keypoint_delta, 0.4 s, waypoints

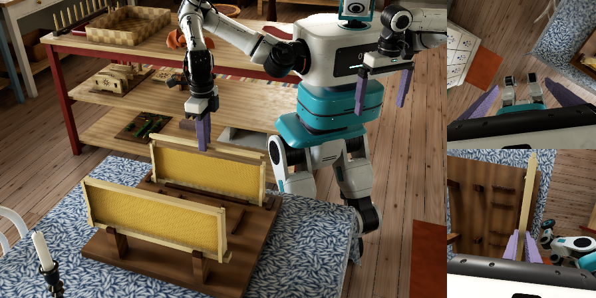R -76 709 1092, 0 100 0, 36 0 93, 17. L 437 625 1144, 0 100 0, -95 0 -31, 128. Base. Camera 909, -2 55 83, 100 3 0

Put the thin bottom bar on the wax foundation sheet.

R500513501508500518496500487 L500500499 B500500500
